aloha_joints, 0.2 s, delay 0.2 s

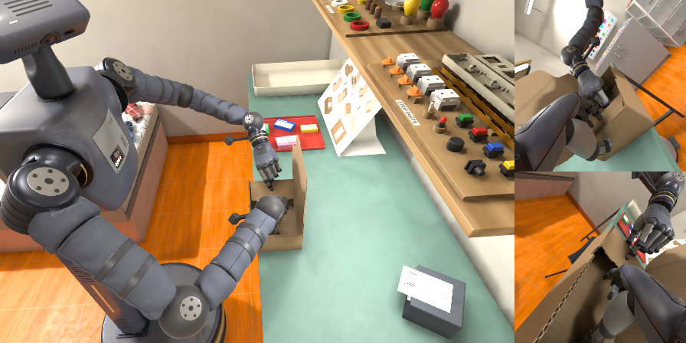R joints 50 28 -70 90 70 -51 -44, 512 -6 862, 23 1 -97, -2 100 1, 75, tips 15 -15 121, 15 106 123, 6 44 74, -10 41 66, -21 39 59. L joints 34 48 -51 97 104 -45 -79, 506 120 914, 31 -34 -89, 3 94 -35, 22, tips 15 -22 124, 15 -74 126, 6 -43 74, -10 -40 66, -21 -39 59. Torso joints 763. Base. Camera 449 -629 1664, 2 74 -68, 100 -6 -4
[0.602, 0.842, -0.889, 1.700, 1.823, -0.777, -1.387, 0.23, 0.015, -0.022, 0.124, 0.015, -0.074, 0.126, 0.006, -0.043, 0.074, -0.010, -0.040, 0.066, -0.021, -0.039, 0.059, 0.866, 0.486, -1.229, 1.574, 1.216, -0.898, -0.769, 0.78, 0.015, -0.015, 0.121, 0.015, 0.106, 0.123, 0.006, 0.044, 0.074, -0.010, 0.041, 0.066, -0.021, 0.039, 0.059, 0.763, 0.000, 0.000, 0.000]

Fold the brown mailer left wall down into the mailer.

[0.779, 0.809, -1.072, 1.764, 1.407, -0.873, -1.010, 0.17, 0.016, -0.027, 0.123, 0.016, -0.068, 0.125, 0.006, -0.043, 0.073, -0.010, -0.040, 0.065, -0.021, -0.039, 0.059, 0.852, 0.479, -1.239, 1.537, 1.234, -0.892, -0.808, 0.62, 0.019, -0.008, 0.123, 0.020, 0.091, 0.127, 0.006, 0.044, 0.073, -0.010, 0.041, 0.066, -0.021, 0.039, 0.058, 0.762, 0.000, 0.000, 0.000]
